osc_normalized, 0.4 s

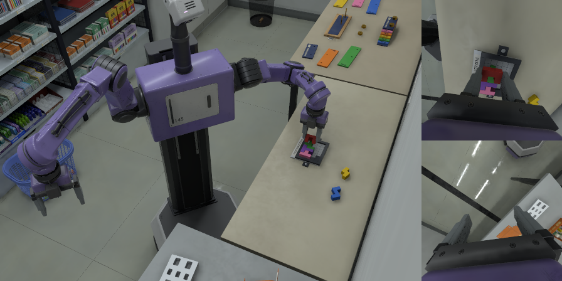R 471 -496 295, 0 0 -100, 0 100 0, 94. L 288 422 56, 1 -1 -100, 72 69 0, 42. Base. Camera 1346 -319 1233, -70 21 -69, 34 94 -6

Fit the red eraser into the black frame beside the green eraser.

[0.000, 0.000, 0.000, 0.000, 0.000, 0.000, -1.00, -0.011, 0.017, -0.018, 0.003, -0.003, -0.015, 0.22, 0.000, 0.000, 0.000]
